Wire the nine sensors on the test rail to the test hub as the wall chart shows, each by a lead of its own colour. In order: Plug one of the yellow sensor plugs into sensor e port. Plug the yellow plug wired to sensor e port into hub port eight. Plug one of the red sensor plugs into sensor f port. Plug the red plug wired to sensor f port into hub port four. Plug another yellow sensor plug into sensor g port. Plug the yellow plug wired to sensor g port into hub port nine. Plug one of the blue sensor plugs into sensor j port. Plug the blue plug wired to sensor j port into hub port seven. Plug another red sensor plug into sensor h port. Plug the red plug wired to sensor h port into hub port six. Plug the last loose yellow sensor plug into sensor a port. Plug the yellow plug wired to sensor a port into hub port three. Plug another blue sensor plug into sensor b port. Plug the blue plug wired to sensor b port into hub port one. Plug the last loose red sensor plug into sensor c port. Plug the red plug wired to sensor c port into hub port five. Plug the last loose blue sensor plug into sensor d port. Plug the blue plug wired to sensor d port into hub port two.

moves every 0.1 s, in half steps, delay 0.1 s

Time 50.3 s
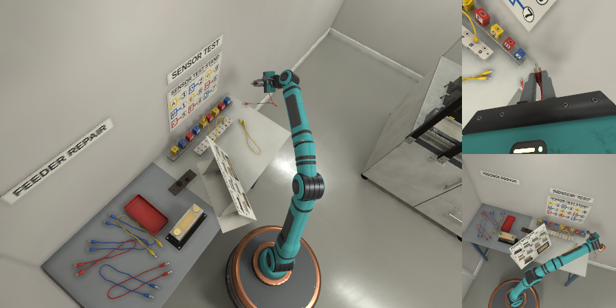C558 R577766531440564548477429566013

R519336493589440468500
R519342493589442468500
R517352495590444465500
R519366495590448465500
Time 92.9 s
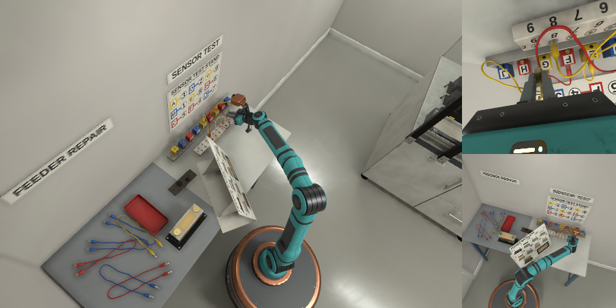C558 R545816510428548550443500418013

R505532503
R501534498
R498530494
R495522491
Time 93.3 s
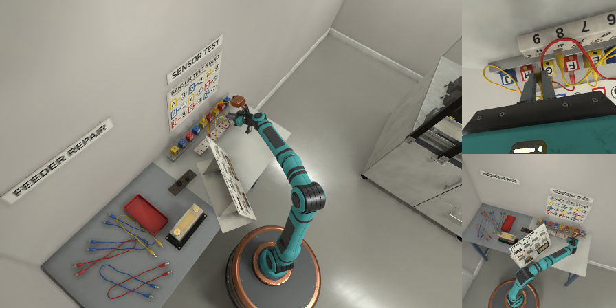C558 R545821511428548550443500418013

R492512488
R491506484
R491502484
R494502487
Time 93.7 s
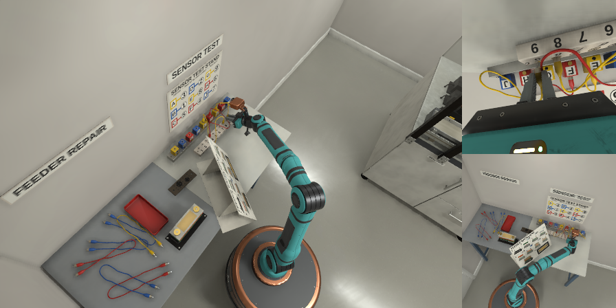C558 R544823509428548550442500418013

R496502493
R499506496
R499508498
R501514498
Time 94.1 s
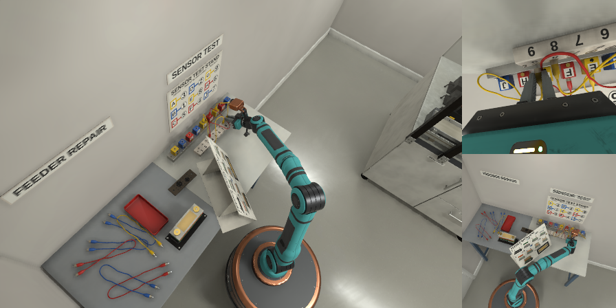C558 R544824508428548550443500418013

R501516498
R501520498
R501520498
hold
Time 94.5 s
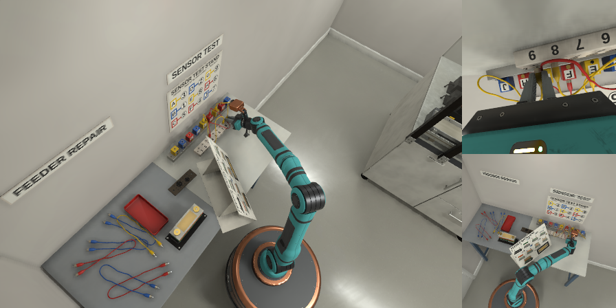C558 R544826508428547551443500418013

R501512498
hold
hold
R499506498497500497515
R501500496497500497508
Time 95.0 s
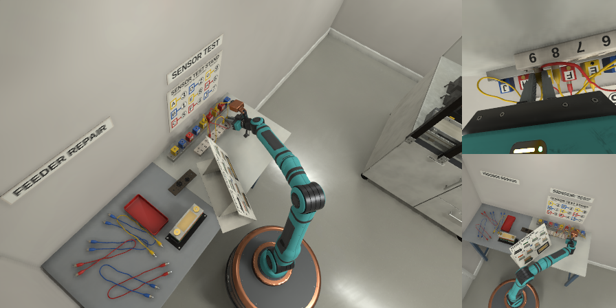C558 R544826508428547551443500418013

R506490492
R513482486
R522472482502502499500
R531462475
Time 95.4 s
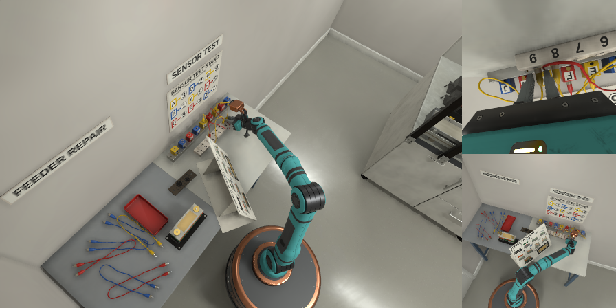C558 R544826508428548550443500418021

R532440466507504502500
R531418454509502504500
R518388435512502505500
R502370417511500510523
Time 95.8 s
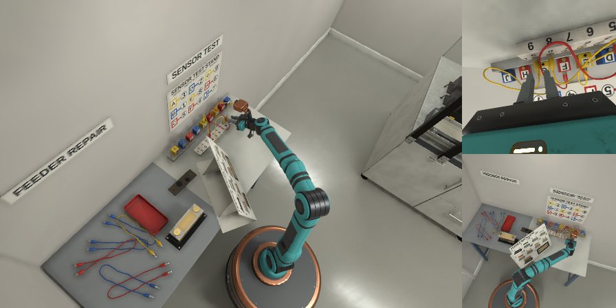C558 R549817503428546553441502419021

R483358399504500514500
R467358387493498521500
R457362377480498526500
R450370368470496529500
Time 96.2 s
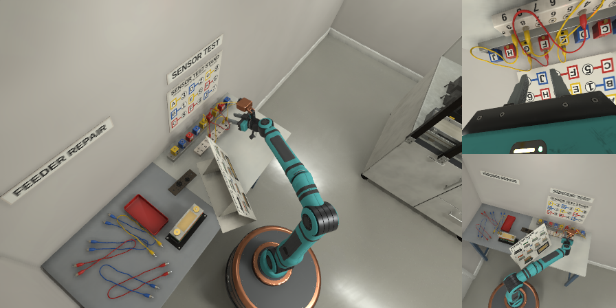C558 R547797489425540553441498419044

R446380359462494529500
R442388352457490526500
R438400347452488521500
R435408342451486517500
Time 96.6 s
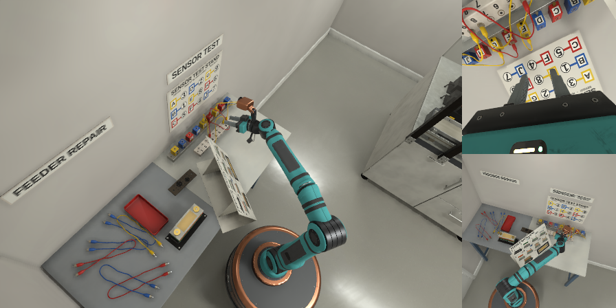C558 R540781471419538545445478420044

R431418336449484512500
R430428332448484506500
R428438327444482501500
R428448325443482497500
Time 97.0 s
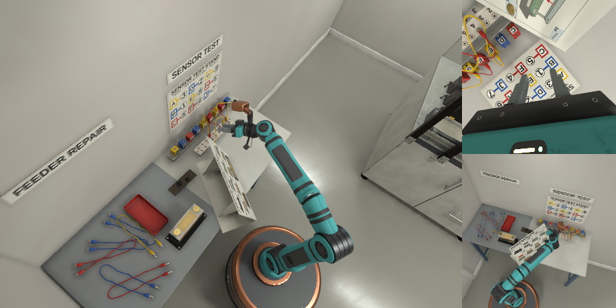C558 R528768444413542527453451426044

R429458322442484493500
R429466322443484486500
R429474320443486480500
R429480320444486476500
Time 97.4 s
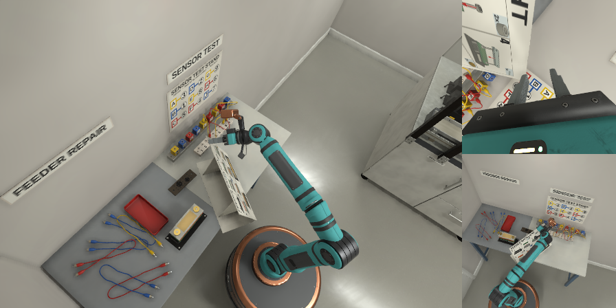C558 R518762422413549509457434438044

R429488320445486471500
R431494320447488467500
R431500320452488461500
R431504320458486458500
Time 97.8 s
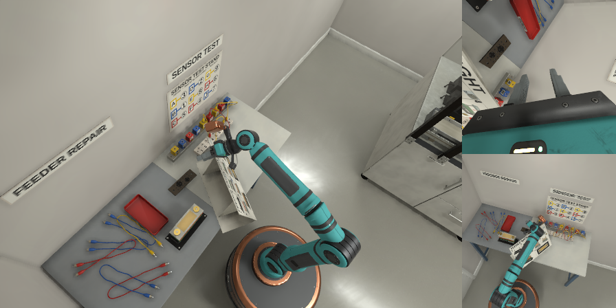C558 R507760395420559488451425456044

R433510321468480457500
R434516323480472458500
R434524325493462460500
R434528325502454462500
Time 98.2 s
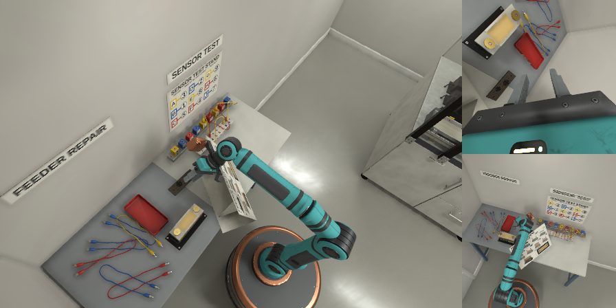C558 R497761369436571470438430465044

R435536327507448465500
R435540329512446466500
R436548333513446465500
R437554337515446465500
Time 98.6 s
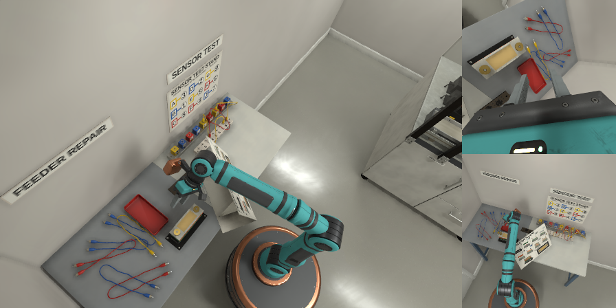C558 R487766343460582460436443449044

R438562341515448463500
R439568344517450462500
R440576348517452462500
R442582352519454462500
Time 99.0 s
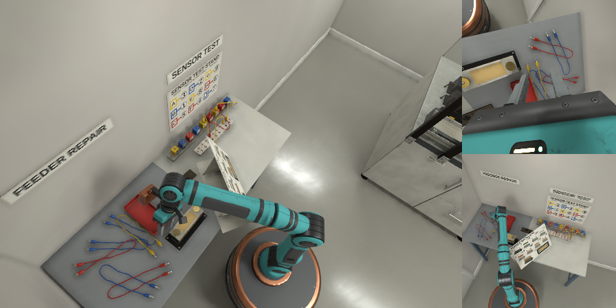C558 R476776317491591461444462426044

R443590356519458462500
R444594362519460464500
R445600366518464466500
R449606371516468469500
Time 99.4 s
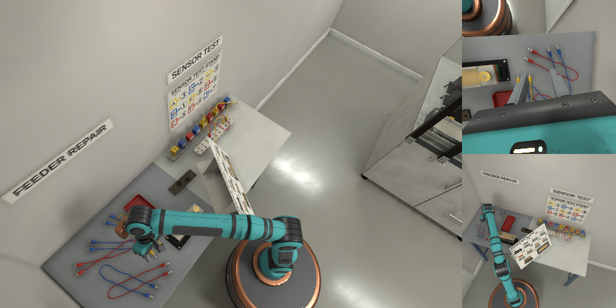C558 R467790295517594471456481412044

R452614376515472471500
R456618381511476472500
R464618396508480475500
R470612413506486478500
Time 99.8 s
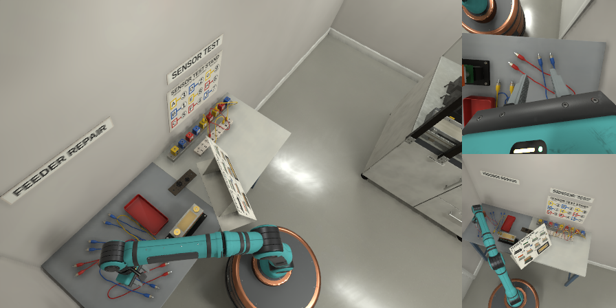C558 R459807277535592482468494405044

R482598434504490482500
R492580455503494487500
R499558473501496489500
R504536484
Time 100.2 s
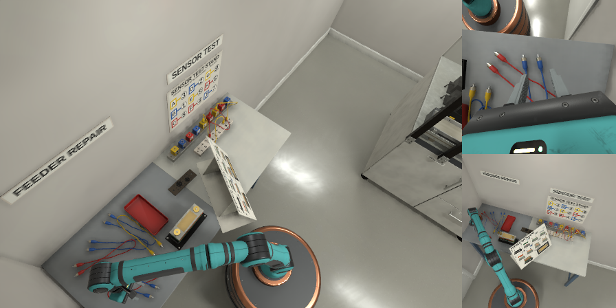C558 R455822267544589487473499404044

R504520493
R503510497
hold
hold
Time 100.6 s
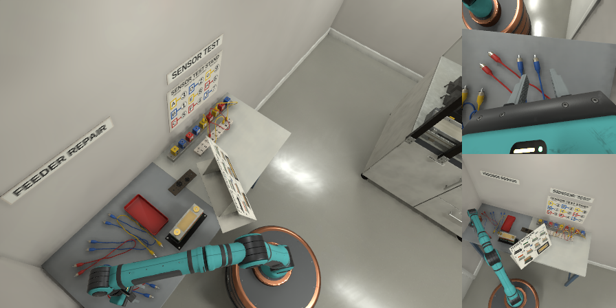C558 R456826265547588487474500404044

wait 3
R504496501
R505496503
R505496505
hold
hold
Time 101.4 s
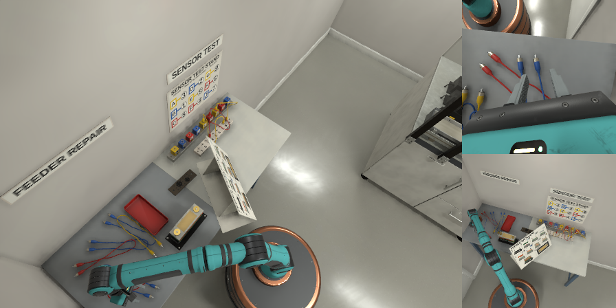C558 R456826265547588487474500404044

hold
hold
R516510500500498500483
R529522499500496500500
R538532496
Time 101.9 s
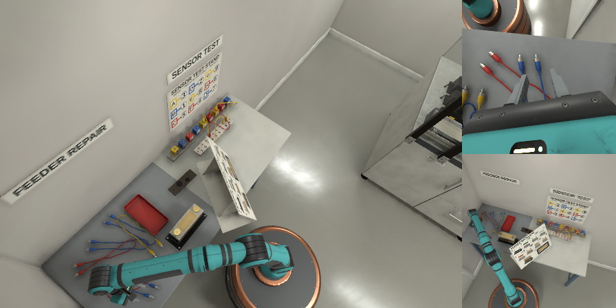C558 R456826266547588487474500403040

R538536494
R532534496
R526528495
R516522498
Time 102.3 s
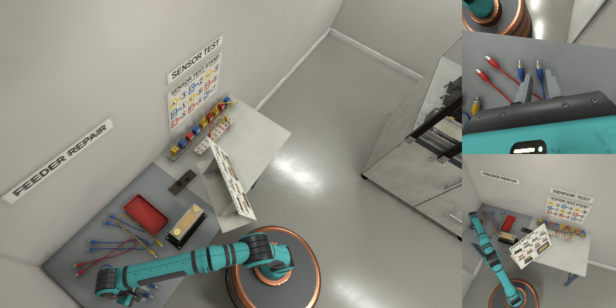C558 R461832265547587488475500403027

R510516497
hold
R504504499500500500473
R502500501
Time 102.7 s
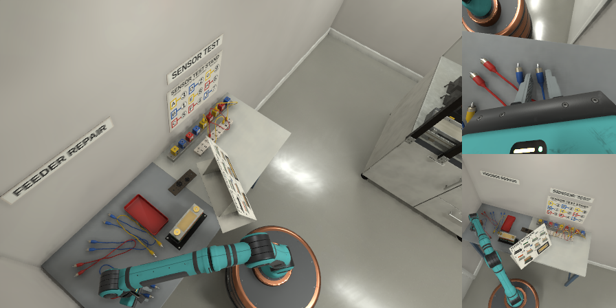C558 R463835265547587488475500403027

hold
hold
R502496499
R502480499499500504500
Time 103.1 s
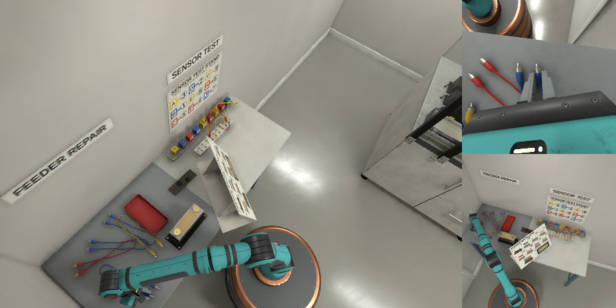C558 R463835265547587488475500403013

R502460501498500509500
R501428504497500513500
R497402511497500519500
R488372518495502526500
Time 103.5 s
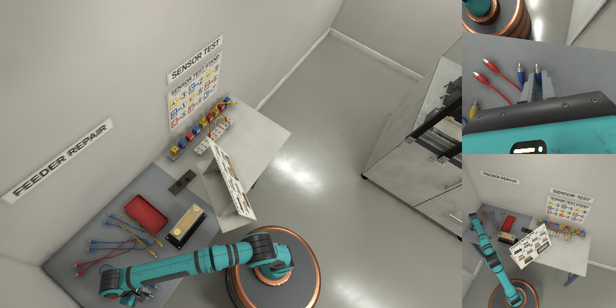C558 R463831265544589487475498403013

R480350526494504533500
R468334536496504540500
R460328542498506546500
R449326549501506551500
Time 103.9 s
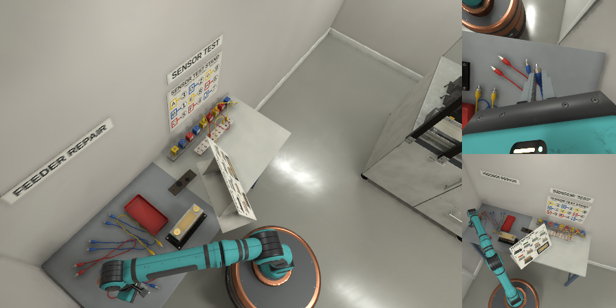C558 R460811268530594485475492404013

R444326552504506555500
R440326555507506558500
R438328556510508559500
R443328551510508559500
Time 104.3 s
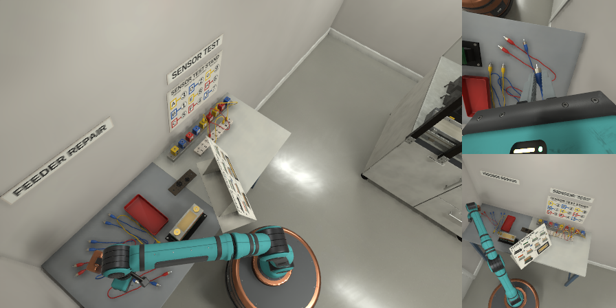C558 R452786275504599486475487404013

R450328545512506559500
R460326536511504557500
R469328529511502557500
R479336520513502555500
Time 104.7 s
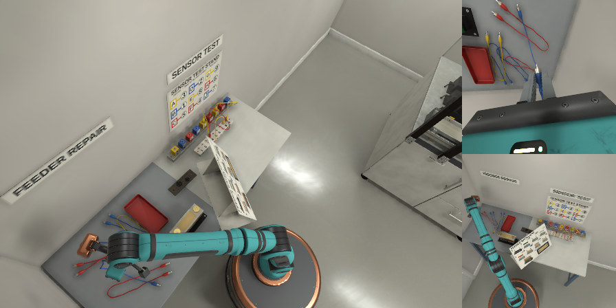C558 R443760283474596491476485404013

R487350512512502551500
R493372506514500544500
R496396501515500540500
R499422502515500533500
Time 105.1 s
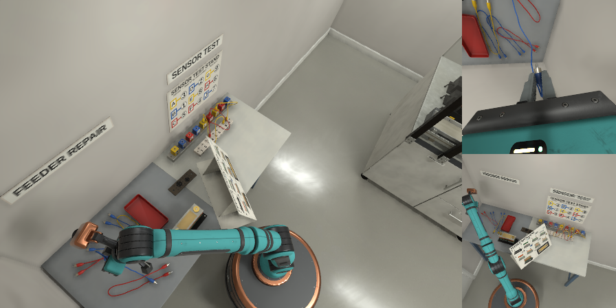C558 R440737285450587497479485403013

R499440502516500529500
R501450502517498526500
R499456502517498524500
R499456502517498524500
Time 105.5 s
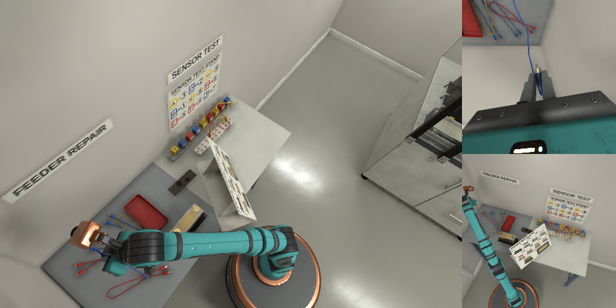C558 R439728286438578503481489402013

R499452504517498524500
R499438504517498526500
R499422504517498531500
R497396503516498535500
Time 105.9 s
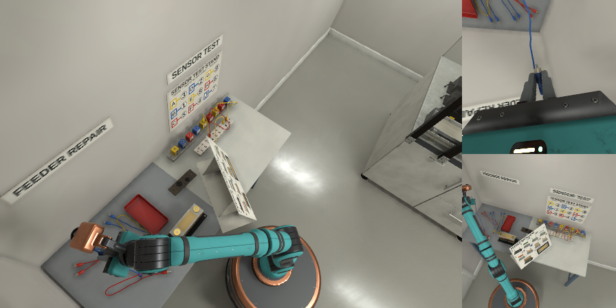C558 R439720286428568510483496401013

R495372503515498540500
R495354503511500541500
R493352504508500539500
R494364502506500536500
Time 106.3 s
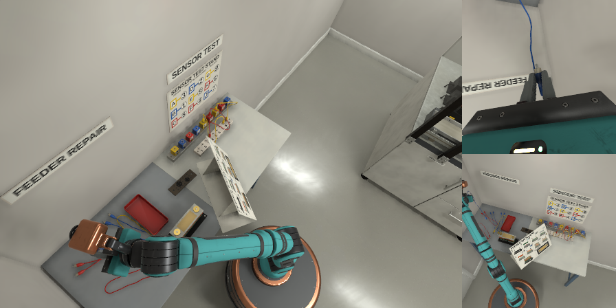C558 R437704287417553514484501401013

R496384501503500532500
R500414500500500525500
R500440500500500516500
R502462501501500510500
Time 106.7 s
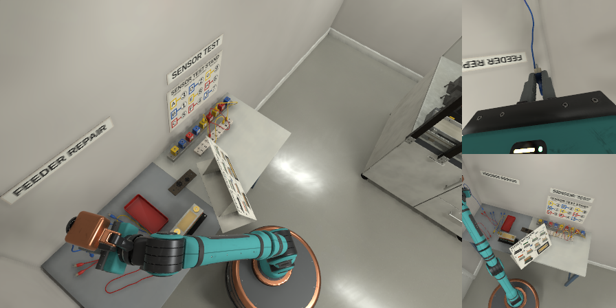C558 R436686287409538515484501401013

hold
hold
hold
hold
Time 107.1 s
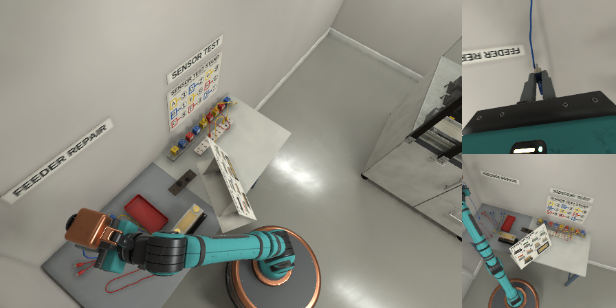C558 R436681287407535515484500401013

hold
hold
hold
hold
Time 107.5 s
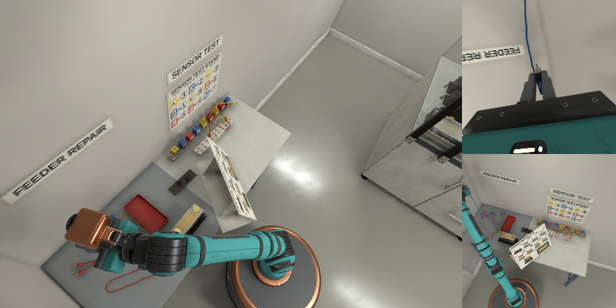C558 R436681287407534515484500401013

hold
hold
hold
hold
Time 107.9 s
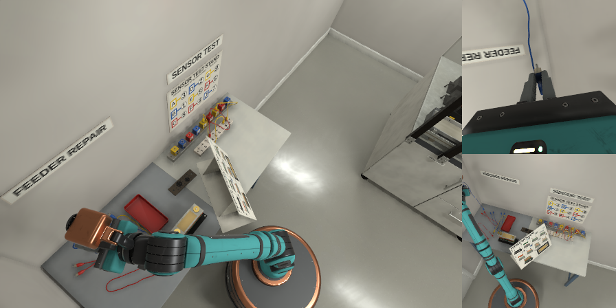C558 R436681287407534515484500401013

hold
hold
hold
hold
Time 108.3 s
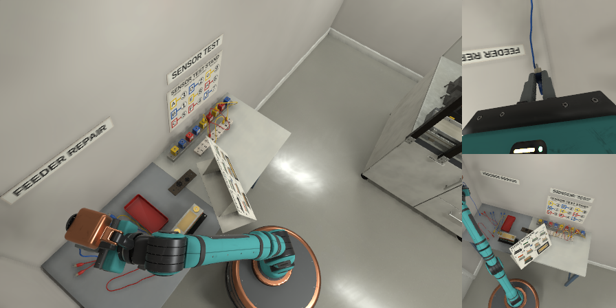C558 R436681287407534515484500401013

hold
hold
hold
R507486502499500504500
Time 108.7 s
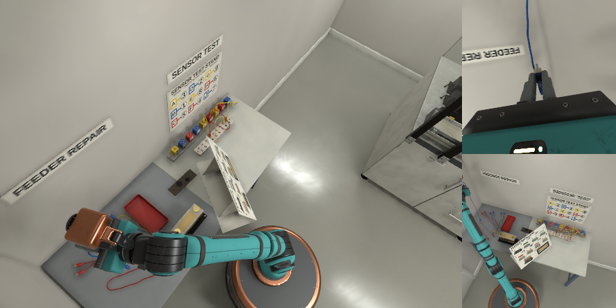C558 R436681287407534515484500401013

R508474508497500511500
R513448517493500529500
R517424526490500546500
R527398538488498557500
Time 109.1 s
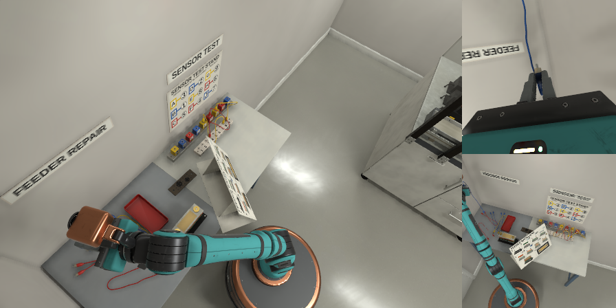C558 R436679288406531515484499401013

R538380548490498556500
R549378559495498549500
R558382569498500540500
R572400582501502535500
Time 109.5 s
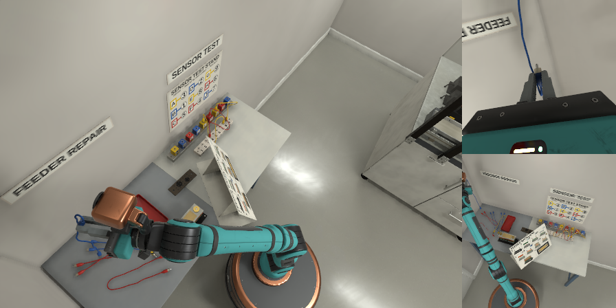C558 R439665293401508514486490402013

R584418595504504530500
R602444609506506509500
R620464621509510487500
R631480632509512479500
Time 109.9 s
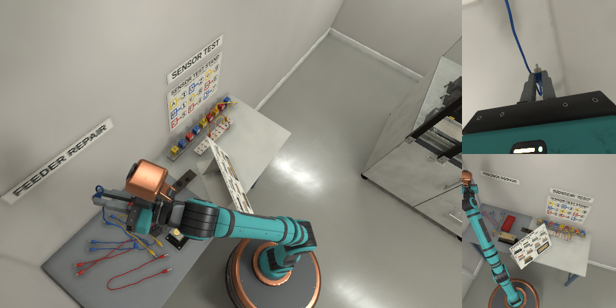C558 R451650307402489515487488402013

R639488641505516482500
R646494649504518493500
R649496654504522499500
R653498660505524505500
